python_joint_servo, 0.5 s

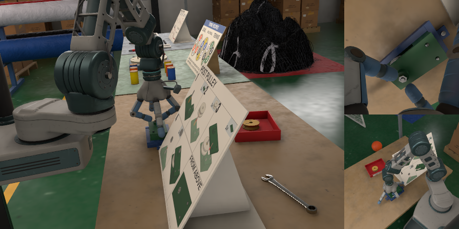R joints 37 -86 22 126 0 33 -125, 397 136 39, 0 0 -100, -99 11 0, 24, tips 0 -22 128, 124 0 138, 0 22 127, -124 0 139. Torso joints 581. Base. Camera 176 -928 471, 24 91 -35, 96 -28 -8
arm.servo_j([0.653, -1.508, 0.379, 2.196, -0.005, 0.569, -2.180])
arm.gripper.move(0.024)
arm.move_thumb(0.000, -0.022, 0.128)
arm.move_index(0.124, 0.000, 0.138)
arm.move_middle(0.000, 0.022, 0.127)
arm.move_ring(-0.124, 0.000, 0.139)
torso.move(0.581)
base.move(0.000, 0.000, 0.000)

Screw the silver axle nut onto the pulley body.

arm.servo_j([0.656, -1.504, 0.368, 2.216, -0.002, 0.555, -2.817])
arm.move_thumb(0.000, -0.021, 0.128)
arm.move_middle(0.000, 0.021, 0.128)
